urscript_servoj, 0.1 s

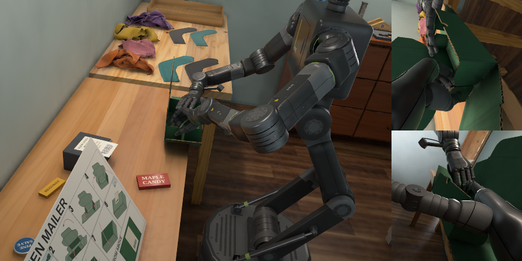R joints 21 30 -41 71 124 -58 -93, 394 -70 803, -4 65 -76, 23 74 63, 96, tips 122 4 41, 27 144 97, 4 153 102, -18 145 98, -37 116 93. L joints 55 48 -94 109 24 -27 -6, 433 107 840, 57 5 -82, -9 100 0, 0, tips 12 -44 122, 21 -58 123, 4 -57 120, -12 -70 122, -28 -72 109. Torso joints 374. Base. Camera 359 1249 1580, 1 -85 -53, -99 -9 13
servoj([0.3650, 0.5288, -0.7212, 1.2385, 2.1584, -1.0169, -1.6167]) # right
rq_move(0) # right
set_thumb([0.122, 0.004, 0.041]) # right
set_index([0.027, 0.144, 0.097]) # right
set_middle([0.004, 0.153, 0.102]) # right
set_ring([-0.018, 0.145, 0.098]) # right
set_little([-0.037, 0.116, 0.093]) # right
servoj([0.9604, 0.8446, -1.6347, 1.8953, 0.4137, -0.4660, -0.1087]) # left
rq_move(255) # left
set_thumb([0.012, -0.044, 0.122]) # left
set_index([0.021, -0.058, 0.123]) # left
set_middle([0.004, -0.057, 0.120]) # left
set_ring([-0.012, -0.070, 0.122]) # left
set_little([-0.028, -0.072, 0.109]) # left
set_torso([0.374])
set_base([0.000, 0.000, 0.0000])

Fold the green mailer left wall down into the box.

servoj([0.3628, 0.5173, -0.7237, 1.2155, 2.1684, -1.0305, -1.6027]) # right
set_thumb([0.122, 0.000, 0.039]) # right
set_index([0.027, 0.143, 0.097]) # right
set_ring([-0.018, 0.144, 0.098]) # right
set_little([-0.044, 0.118, 0.090]) # right
servoj([0.9634, 0.8408, -1.6421, 1.8850, 0.4231, -0.4619, -0.1126]) # left
set_thumb([0.017, -0.065, 0.113]) # left
set_index([0.021, -0.048, 0.119]) # left
set_middle([0.005, -0.050, 0.117]) # left
set_little([-0.027, -0.072, 0.109]) # left
set_base([0.000, 0.000, 0.0001])
